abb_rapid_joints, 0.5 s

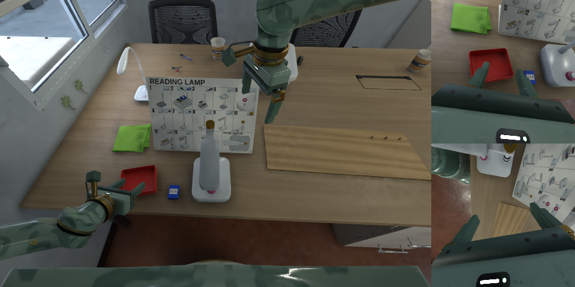R joints 125 18 -130 91 143 -75 144, 490 -109 347, 1 0 -100, 92 38 1, 110. L joints 26 68 -80 123 -10 -55 -72, 371 270 111, 75 -15 -64, -19 -98 1, 59. Torso joints 401. Base. Head 0 54. Camera 119 0 678, 59 0 -81, 0 -100 0
T_ROB_R: MoveAbsJ [124.8,17.6,-129.6,91.3,142.5,-74.8,144.1], vmax, fine, tool0;
T_ROB_R: g_MoveTo 110.0;
T_ROB_L: MoveAbsJ [25.5,67.9,-79.5,123.3,-9.9,-55.0,-72.1], vmax, fine, tool0;
T_ROB_L: g_MoveTo 58.8;
Set_torso [400.9];
Set_base [0.0,0.0,0.0];
Set_head [-0.2,53.8];

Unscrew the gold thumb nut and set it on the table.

T_ROB_R: MoveAbsJ [119.6,7.5,-123.9,81.5,144.2,-78.9,149.5], vmax, fine, tool0;
T_ROB_R: g_MoveTo 53.1;
T_ROB_L: MoveAbsJ [25.5,67.8,-79.6,123.2,-9.9,-55.2,-72.1], vmax, fine, tool0;
Set_head [-0.1,53.8];
